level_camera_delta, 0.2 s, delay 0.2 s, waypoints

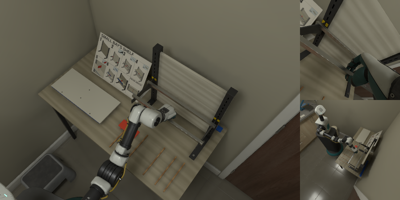R 101 1140 583, 15 99 4, 62 -12 77, 10, tips 14 34 124, 23 58 125, 6 59 125, -10 43 56, -22 42 51. Base. Camera 1410, 1 86 52, 100 -2 0

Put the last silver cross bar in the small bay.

R503506504499502500490t503519492i499490497m500493497r500500500l500500500 B500500500
